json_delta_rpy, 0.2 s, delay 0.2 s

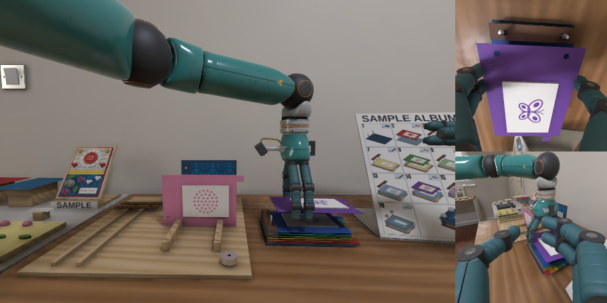R 636 -15 213, -21 98 0, 98 21 1, 26, tips 0 -22 146, 12 21 147, -12 21 147. L 637 211 66, 0 -1 -100, 83 55 0, 109, tips 0 63 146, 12 -63 147, -12 -63 148. Base. Head 36 4. Camera 172 53 212, 81 58 -8, 58 -81 0

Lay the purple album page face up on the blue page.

{"left": {"position": {"x": -3.2, "y": 6.3, "z": -6.3}, "rotation": {"roll": -0.1, "pitch": -0.6, "yaw": 0.0}, "grip": 0.75}}
